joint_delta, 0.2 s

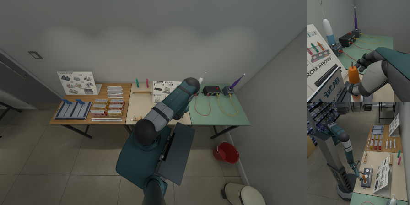R joints 108 80 109 -64 58, -59 -498 170, 34 -60 -72, -87 -50 0, 44, tips 15 17 124, 24 77 126, 6 76 125. Torso joints 980. Base. Head -64 57. Camera -29 110 1098, 24 -48 -84, -90 -44 0

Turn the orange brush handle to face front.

R499473503564441500t500499500i500500500m500499500
